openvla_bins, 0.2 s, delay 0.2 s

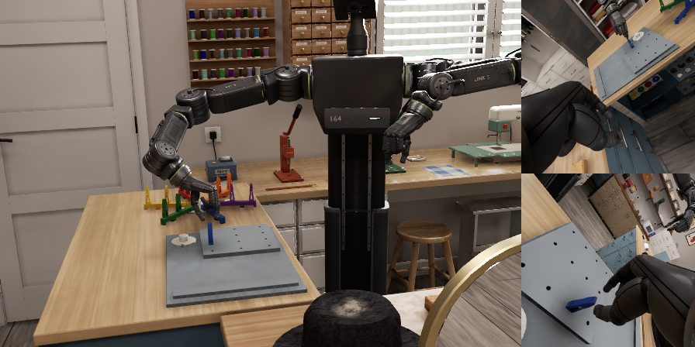R -137 113 1448, 19 98 2, 97 -19 11, 12, tips 12 22 104, 13 57 105, 5 37 62, -8 34 55, -18 32 50. L 339 -35 1362, 4 97 24, 95 -11 29, 12, tips 13 -22 105, 12 -57 106, 6 -37 62, -9 -33 56, -18 -33 50. Base. Camera 557, -4 -97 -24

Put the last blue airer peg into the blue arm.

128 140 132 128 128 128 36 128 128 128 128 128 128 128 128 128 128 128 128 128 128 128 128 128 128 128 128 128 37 128 128 128 128 128 128 128 128 128 128 128 128 128 128 128 128 128 128
